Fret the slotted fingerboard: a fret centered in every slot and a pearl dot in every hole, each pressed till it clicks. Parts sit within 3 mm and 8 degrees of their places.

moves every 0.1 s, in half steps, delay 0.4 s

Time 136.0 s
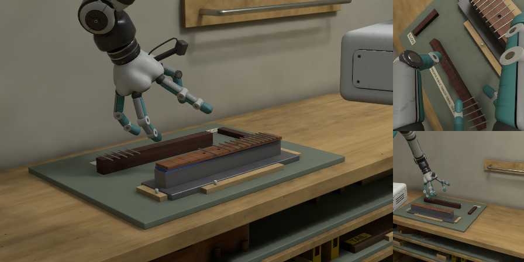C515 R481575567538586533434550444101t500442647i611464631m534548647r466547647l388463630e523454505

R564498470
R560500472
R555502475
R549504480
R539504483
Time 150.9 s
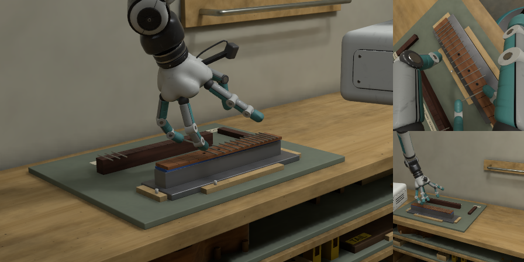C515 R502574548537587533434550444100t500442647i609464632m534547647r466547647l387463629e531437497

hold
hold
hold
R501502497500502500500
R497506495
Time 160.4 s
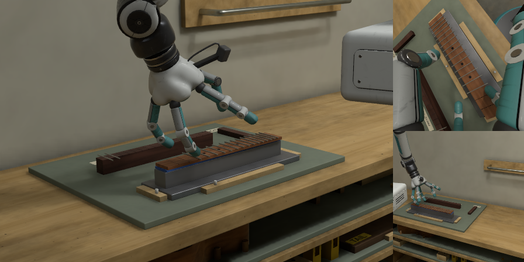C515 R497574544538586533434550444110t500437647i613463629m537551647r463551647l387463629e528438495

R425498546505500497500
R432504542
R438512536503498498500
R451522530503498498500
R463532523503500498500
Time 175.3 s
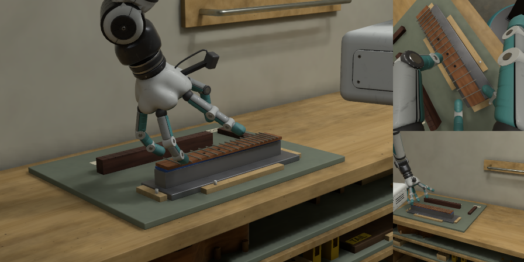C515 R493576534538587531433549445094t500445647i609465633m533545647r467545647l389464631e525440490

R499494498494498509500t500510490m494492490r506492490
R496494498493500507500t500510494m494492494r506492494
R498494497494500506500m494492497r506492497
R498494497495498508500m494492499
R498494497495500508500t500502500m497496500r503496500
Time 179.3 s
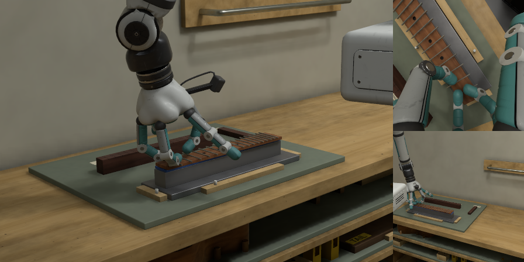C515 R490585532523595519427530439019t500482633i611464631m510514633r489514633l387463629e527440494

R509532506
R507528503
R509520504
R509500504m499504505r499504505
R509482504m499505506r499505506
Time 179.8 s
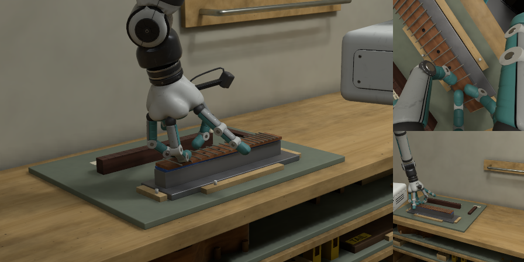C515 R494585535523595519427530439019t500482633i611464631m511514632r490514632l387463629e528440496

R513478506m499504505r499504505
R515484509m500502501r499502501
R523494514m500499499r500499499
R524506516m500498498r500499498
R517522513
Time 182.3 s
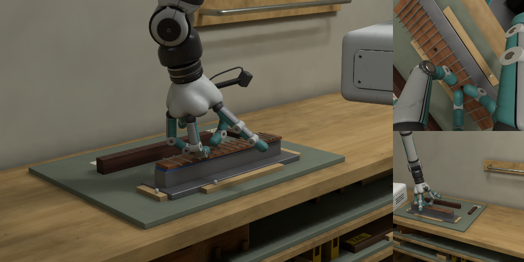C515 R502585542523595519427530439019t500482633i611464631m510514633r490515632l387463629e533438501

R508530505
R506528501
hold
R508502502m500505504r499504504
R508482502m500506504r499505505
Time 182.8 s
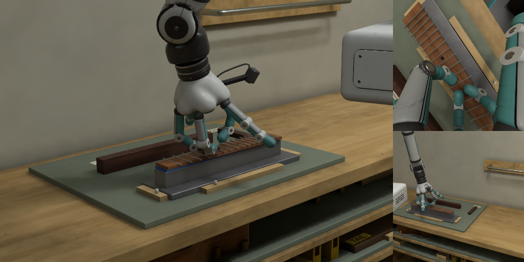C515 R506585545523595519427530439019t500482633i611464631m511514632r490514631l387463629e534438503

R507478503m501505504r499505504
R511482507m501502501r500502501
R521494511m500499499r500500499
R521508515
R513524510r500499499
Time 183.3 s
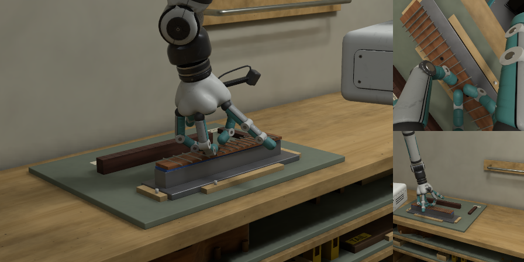C515 R506585545523596519427530439019t500482633i611464631m510514633r489514633l387463629e534437503

R508532505
R506528501
R508524502m501503503
R508502502m501505505
R508484502m501507506r498506506
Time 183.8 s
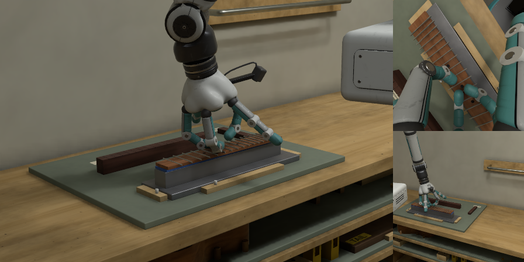C515 R509585548524595520427531439019t500482633i611464631m510514631r490514632l387463629e536437504

R507476500m501506505r499505505
R503476498m501503502r499502502
R503484498m500499499r500500499
Rr500499498
hold
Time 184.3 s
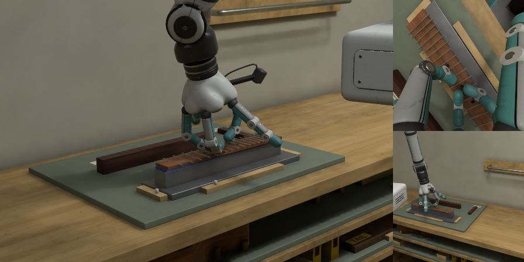C515 R509585548523595519427530439019t500482633i611464631m510514632r490514632l387463629e536437504

Rr500499499
R504500502m500499499
R509504506
R516506511
R517508513
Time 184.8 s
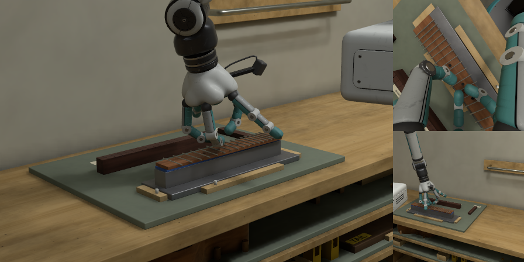C515 R509582548524595520427531439021t500482633i612464630m511515633r489515633l387463629e537435503

R515512512500498500500
R510524508
R507532503
R507530500
R510526501m499503502r499503503
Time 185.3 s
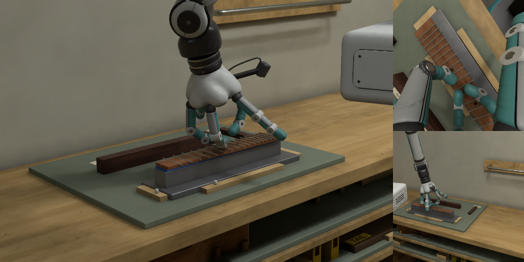C515 R512583550524595519427531439020t500482633i612464630m511515633r489515632l387463629e538436505

R510504501m499505503r499505505
R510486501m499506504r499506506
R509482504m499505504r500505505
R511486507m500501501r500502502
R518496510r500500499
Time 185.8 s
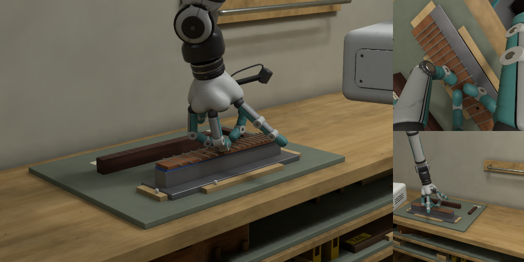C515 R512586551521596519427529438016t500482633i612464630m511510630r490510629l387463629e537437507

R519506512m501498499r500499498
R512522509
R508532505i502499498m500499499r500499499
R506530501
R508524502
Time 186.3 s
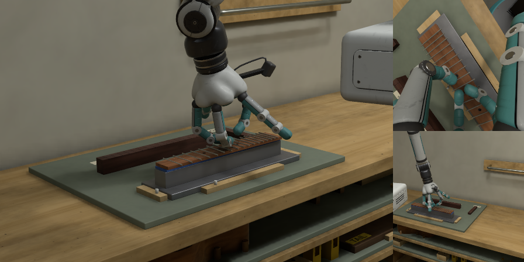C515 R514583553523595520428531438021t500482633i612464630m510516634r489516635l387463629e539436506

R509502504i500500499m499505504r499504504
R509486504m499506505r499505505
R509482504m500505504r499504504
R510484505i503499497m500502501r499501501
R515494509i504499496m500499499r500500499
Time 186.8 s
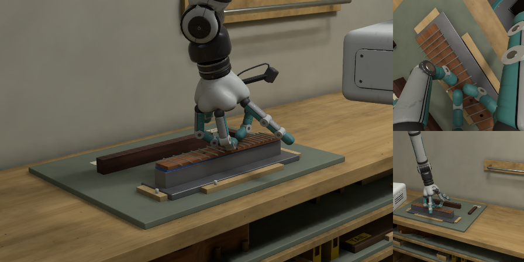C515 R515586553522596519427529438016t500482633i613463629m511510629r490511629l387463629e539437508

R517506513i504499496
R512524509i504499496r500499499
R508532505
R507530500i504498496
R508524502
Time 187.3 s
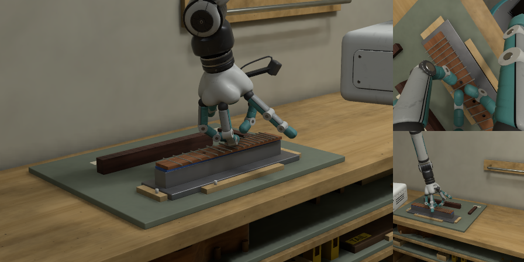C515 R517583555523595520428531438021t500482633i610464632m510516634r489516634l387463629e541435508

R508502502m500505504r499504504
R509486504r499505505
R509482504i501500499m501504504r500504504
R510484505m501502502r500502502
R515494509m500500499r500500499
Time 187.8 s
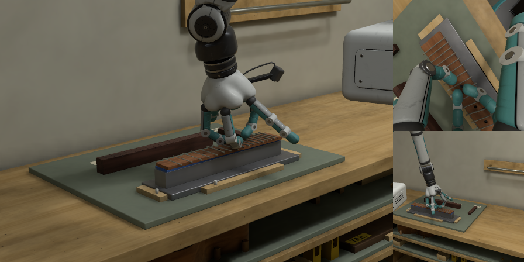C515 R518586556522596519427529438016t500482633i611464630m510511629r490511630l387463629e540437510

R516506511m500499499
R511524507
R505532504r500499499
R506530501
R508524502r499503503
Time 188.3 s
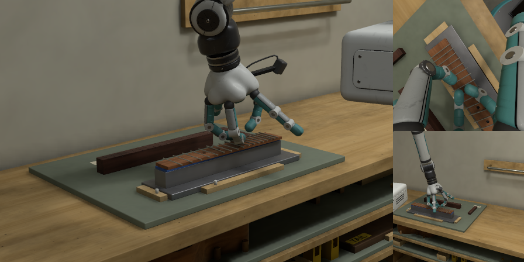C515 R520583558524595520428531438021t500482633i611464631m511516634r490516634l387463629e542435509

R509502504m499505504r499505504
R509484504m499506505r499506505
R509482504m500505504r499505504
R509486504m500502501r499501501
R514494508m500499499r500499499
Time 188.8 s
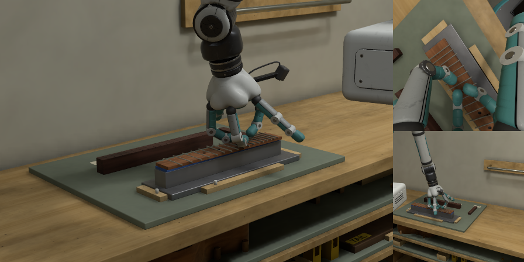C515 R520586558522596519427529438015t500482633i611464631m511510629r490510629l387463629e542437511

R516506511
R512524509
R505532504m500499499
R506530501
R508524502
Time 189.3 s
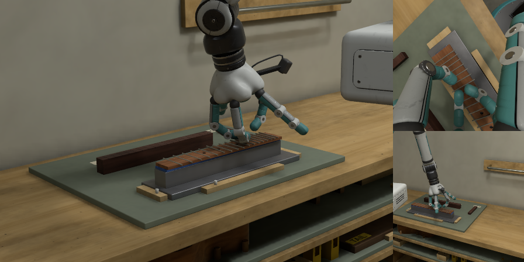C515 R523583560524595520428531438021t500482633i611464631m510516634r489516634l387463629e544435511

R508502502m500505504r499505504
R509484504r499505505
R509480504m500505504r499505504
R509484504m500502502r499501502
R514494508m500499500r500499500
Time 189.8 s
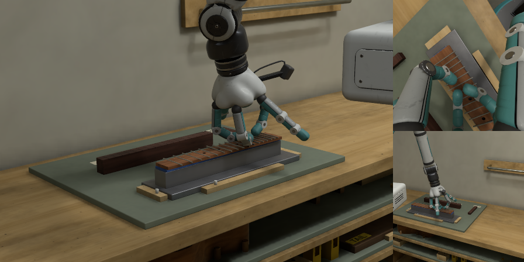C515 R523586560522596519427529438016t500482633i611464631m511511629r490511629l387463629e543437513

R515508509r500499499
R511524507m500498499
R505532504r500499499
R506530501
R508524502m499503502
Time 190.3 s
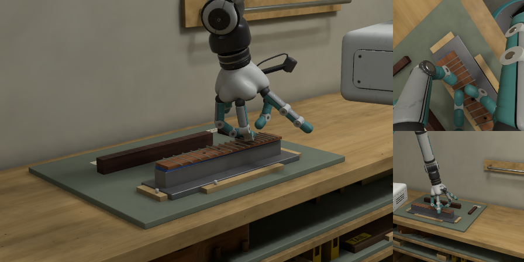C515 R526583562524595520427531438022t500482633i611464631m511516634r489516634l387463629e545435512

R509502504m499505503r499504504
R507484503m499506504r499505504
R506476501m499505503r499504503
R503476498m500501501r499501501
R503484498m500499500r500500499
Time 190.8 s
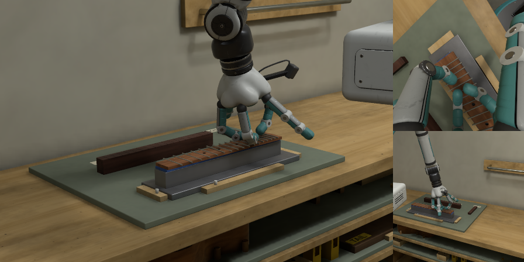C515 R526586562522596519427529438016t500482633i611464631m511510630r490511630l387463629e545437514

Rm501498499r500499499
hold
hold
R505502504
R510506508
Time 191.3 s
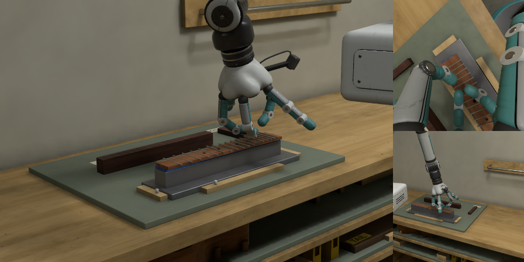C515 R527582563524595520428531438021t500482633i611464631m510516634r489515634l387463629e546434512

R512510509
R512512509
R510520505
R506530501
R503528501
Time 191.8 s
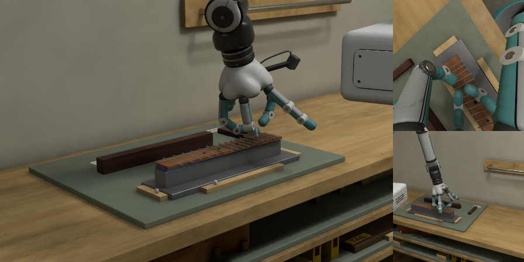C515 R527582564524595520428531438020t500482633i611464631m511514633r489515633l387463629e546435512

R507526500m499503502
R508506502r499505504
R508486502m499506505r499506505
R507480503m499506504r500506504
R508482502m500503502r500502501
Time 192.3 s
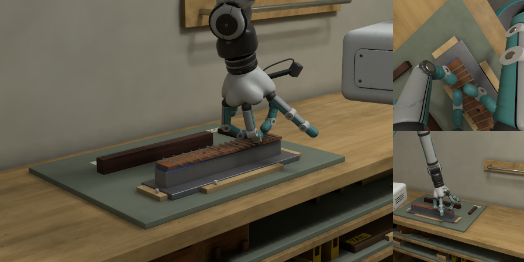C515 R528586565523595520427530438016t500482633i611464631m512510630r490511630l387463629e546437515

R512492504m500500499r500500499
R514504508r500498499
R510522508i502499498
R505532504
R504528500
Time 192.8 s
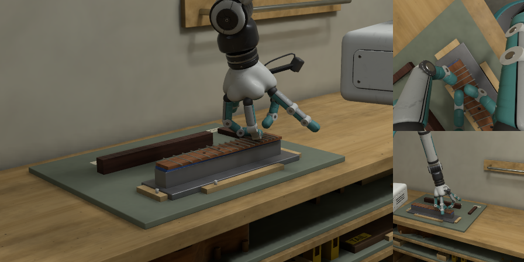C515 R529583566523595519428530438021t500482633i611464631m510516634r489516634l387463629e548435514

R508526502
R508506502m500504504r499504504
R508486502m500505505r498505504
R509480504m500504504r499505504
R509482504m500502501r499502501
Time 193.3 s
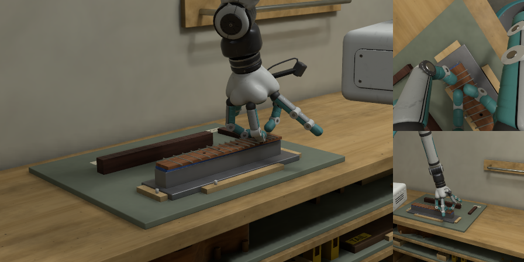C515 R530586566522595520427530438016t500482633i613463629m511511630r490511630l387463629e547437516

R510492505m500500499r500500499
R511504507m500499499
R509520506m500499499
R505532504
R506530501
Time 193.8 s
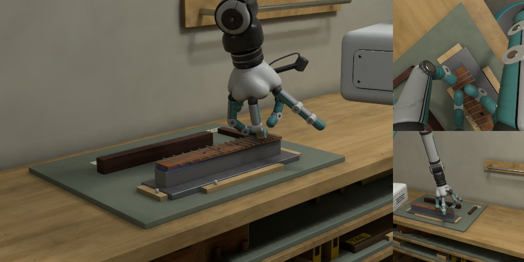C515 R531584567523595519427530438021t500482633i613463629m510516634r489515634l387463629e549435515

Rr499502503
R508506502m499504504r499504504
R507486503m500505505r499505505
R507480503m500505504
R508482502m500502501
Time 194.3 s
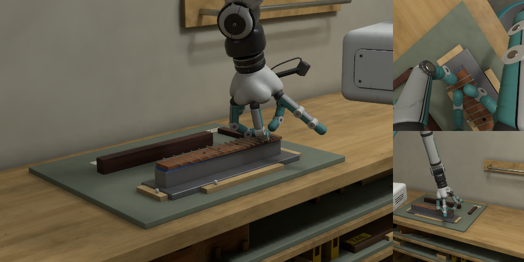C515 R532586568523595520427530438016t500482633i613463629m511511629r490511629l387463629e548437517

R512492504m500500499r500499500
R511504507m500499499r500499499
R509520506
R507530503
R504530500
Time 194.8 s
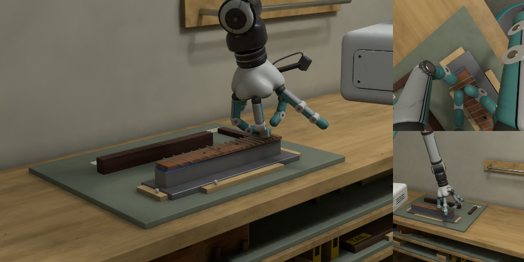C515 R534583569523595519427530438021t500482633i613463629m510516634r489516634l387463629e550435516

hold
R508506502m500504504
R508486502m500505505r500505504
R508480502m501504504r500505504
R508482502r500502502
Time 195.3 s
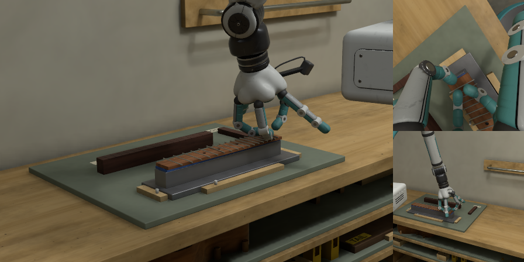C515 R534586570523595520428530438016t500482633i613463629m511511630r490511630l387463629e549437518

R510492505m500500499r500500499
R511504507r500499499
R509520506m500499499
R505530504
R504528500
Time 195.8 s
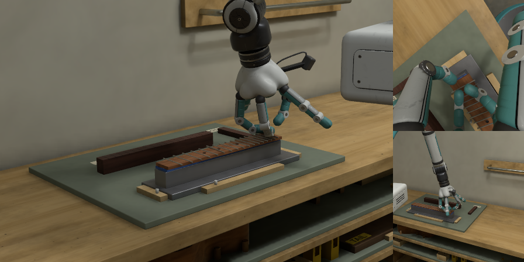C515 R536583571523595519427530438021t500482633i613463629m511516634r489516634l387463629e551435517

R507526500
R507506500m500504503r498503504
R507484500m500506504r498505505
R504476500
R503472501502500499500m501502501r500502501
